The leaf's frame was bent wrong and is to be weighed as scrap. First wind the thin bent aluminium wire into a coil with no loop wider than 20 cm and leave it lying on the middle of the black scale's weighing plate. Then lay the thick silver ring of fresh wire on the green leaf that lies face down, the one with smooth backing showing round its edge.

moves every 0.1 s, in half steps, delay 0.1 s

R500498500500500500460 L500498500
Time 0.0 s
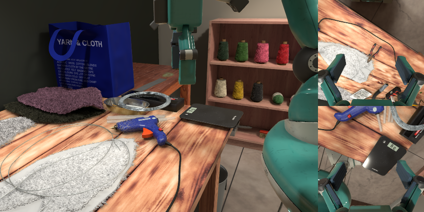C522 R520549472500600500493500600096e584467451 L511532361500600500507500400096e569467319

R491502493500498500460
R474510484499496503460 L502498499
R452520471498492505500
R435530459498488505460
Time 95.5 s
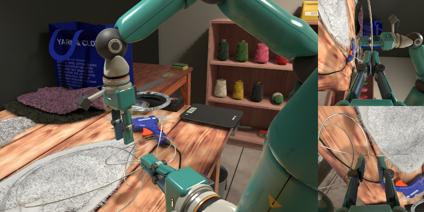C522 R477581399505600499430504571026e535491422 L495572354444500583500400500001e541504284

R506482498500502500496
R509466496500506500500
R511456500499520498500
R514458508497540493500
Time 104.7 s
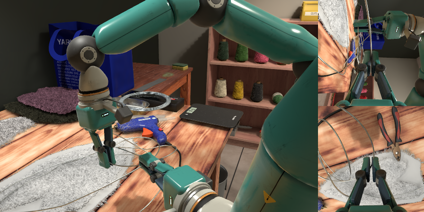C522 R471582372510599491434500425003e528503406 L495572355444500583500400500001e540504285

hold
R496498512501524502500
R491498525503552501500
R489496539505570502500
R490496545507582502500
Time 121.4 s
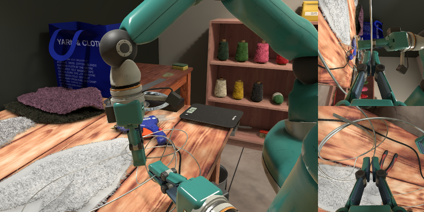C522 R489579369513598488498488401003e536489410 L499572348444500583501400500000e544504279

R491498514509556494500
R489500521510578494500
R489500528512590493500
R491498532510594494500
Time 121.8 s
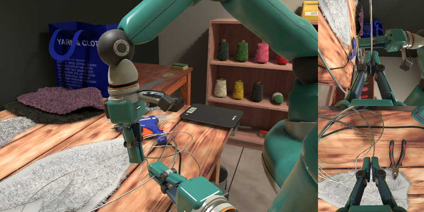C522 R487579372513599489461495408002e536490411 L499572348444500583500400500000e544504279

R492500533507596497500
R493500537507598502500
R496498540509594501500
R502498538508584499500
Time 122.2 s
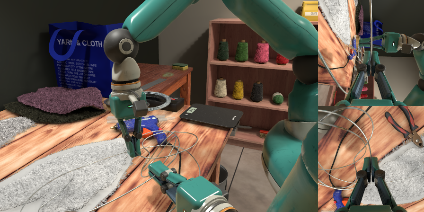C522 R485580381505599488406501467000e537488416 L499572348444500583500400500000e544504279

R504498533508568499500
R503498518506538500500
R502498506502512499500
hold
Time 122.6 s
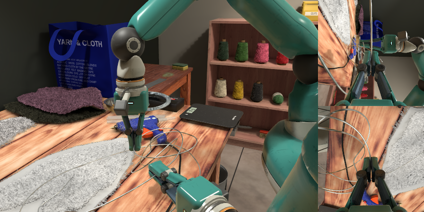C522 R485580386502600491400502507000e539485420 L500572348444500583500400500000e544504279

hold
hold
R500496500501500502521
hold
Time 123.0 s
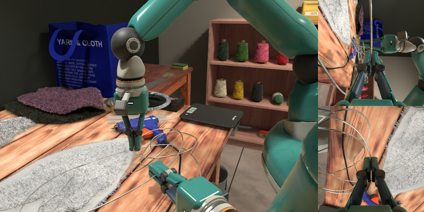C522 R485580386502600491400502508000e539485420 L499572348444500583500400500000e544504279

R502496499500500500500
hold
hold
hold
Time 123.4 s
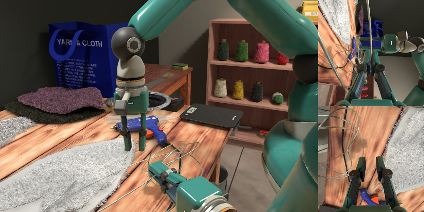C522 R485580386502600492400502508022e540485420 L500572348445500583500400500000e544504279

hold
hold
hold
hold
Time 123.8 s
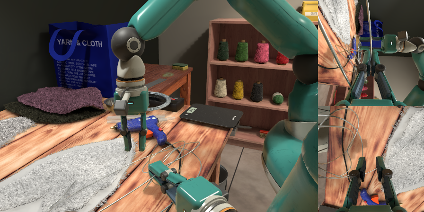C522 R485580386502600492400502508022e540485420 L499572348445500583500400500000e544504279

hold
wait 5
R496484506500502500495
R489470511
R481452516
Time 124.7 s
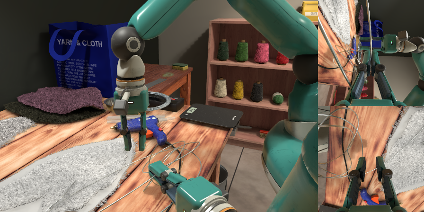C522 R485579387502600492400502508022e540485420 L499572348445500583500400500000e544504279

R479444519499506498500
R494452511500536494500
R513468501498570490500
R525482492497590486500
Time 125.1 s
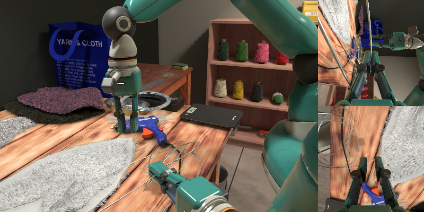C522 R481569390503600491402505520017e541484422 L499572348445500583500400500000e544504279

R532490489497600482500
R534492489499602481500
R534492487501602480500
R535494486502604478500
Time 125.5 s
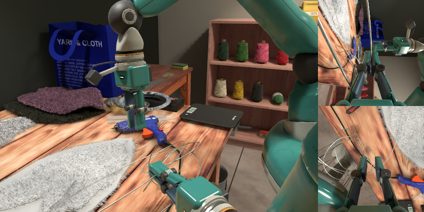C522 R488566388506599486442515580017e545480423 L499572348445500583500400500000e544504279

R534494489503602475500
R534492489503602475500
R534492489505602474500
R534492489506602472500
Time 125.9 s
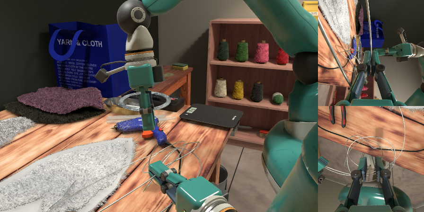C522 R495565385511598481518517597017e548478424 L499572348445500583500400500000e544504279

R534492489505600470500
R534492489507600469500
R534494489511600468500
R537502485511596468500
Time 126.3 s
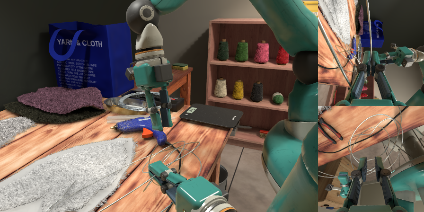C522 R502564383516596476583501557017e550476426 L499572348445500583500400500000e544504279

R540512482510590470500
R540532480508564477500
R536546477506536487500
R527544481502516495500
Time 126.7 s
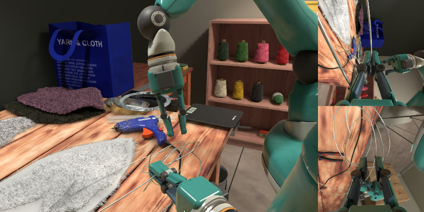C522 R511568379519594472598479496017e552474426 L500572348445500583501400500000e544504279

R519532488
R510516494
hold
hold
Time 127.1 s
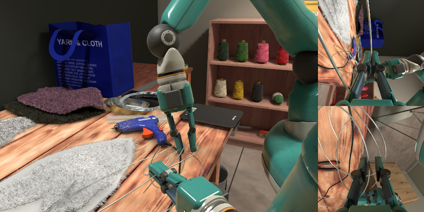C522 R515576376520594471597476489017e550476424 L500572348445500583500400500000e544504279

hold
hold
hold
hold
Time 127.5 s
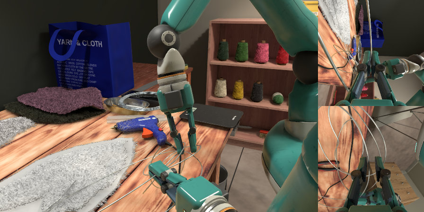C522 R515576376520594471597477489017e550476424 L500572348445500583501400500000e544504279

R501498502500500500484
hold
hold
hold
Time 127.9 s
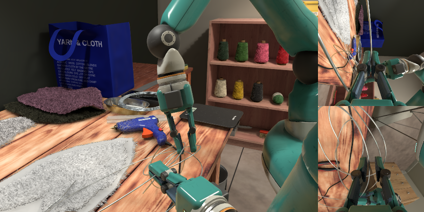C522 R515576376520594471597476489017e550476424 L500572348445500583501400500000e544504279

hold
hold
hold
hold
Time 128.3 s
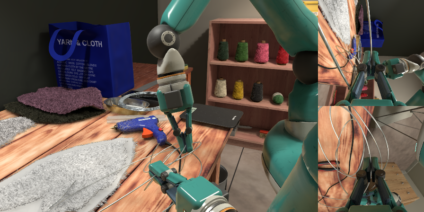C522 R515576376520594471597476489001e550476424 L500572348445500583500400500000e544504279

hold
hold
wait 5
L500496500500500500514
hold
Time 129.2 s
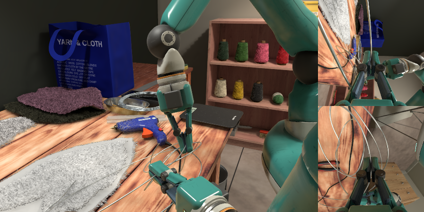C522 R515576376520594471597476489001e550476424 L500572348445500583500400500000e544504279

hold
hold
hold
hold
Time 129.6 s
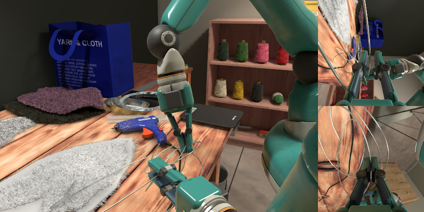C522 R515576376520594471597476489001e550476424 L499572348445500583500400500014e544504279

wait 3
R502498521498490501500 L501498502
R500500545499480503500 L499498503502498499500
R494502571500468506500 L494498507502500499500
R486504591502460510500 L490496508
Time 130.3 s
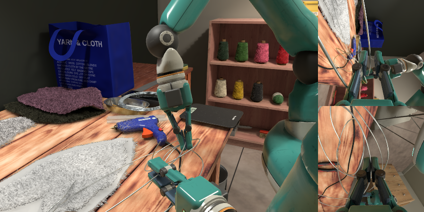C522 R515576380521594472597477497001e550476426 L499572348444500583500400500014e544504279

R476502598503458512500 L486494508500502500500
R470500598505458513500 L484492508
R460496595507458517500 L482490509500502500500
R454494591507460517500 L484486508500502500500
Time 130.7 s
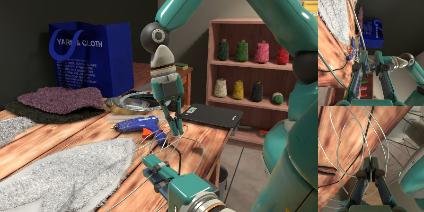C522 R510577401520596480595485526001e551477435 L496572350445500584500400499014e543504281

R446496586503458514500 L488486507500502500500
R439500575501458513500 L489488504500502500500
R445504556500464511500 L493490503
R459504538498472507500
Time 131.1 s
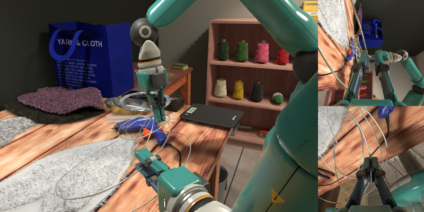C522 R498577420515598487584495555001e549481440 L493569351447500585500400499014e543503283

R479500519499484503500
R496498506
R500498500501500502500
hold
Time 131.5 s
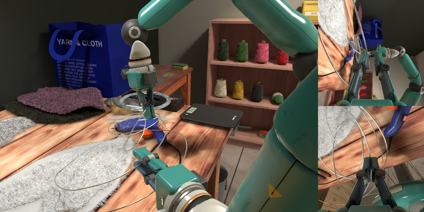C522 R492578425514598488576497565001e546484441 L492569352447500585500400499014e543502283

hold
hold
hold
hold
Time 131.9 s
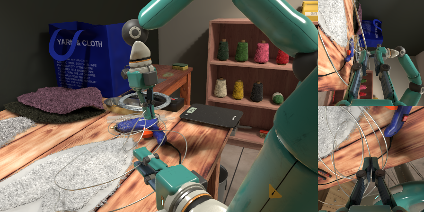C522 R492578425513598488576498565001e546484441 L492569352447500585500400499014e543502283

hold
L500498500500500500486
hold
hold
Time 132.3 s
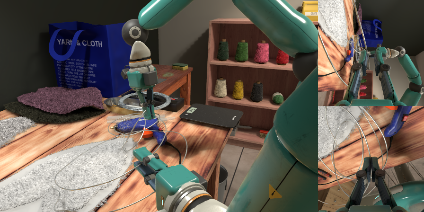C522 R492578425513598488576498565001e546484441 L492569352447500585500400499014e543502283

L503496501
hold
hold
hold
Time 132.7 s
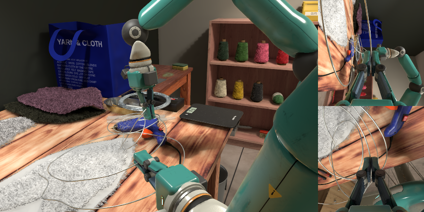C522 R492578425513598488576498565001e546484441 L492569352447500585500400499001e543502284

hold
hold
R484498493499480503500
R463500487497456503500
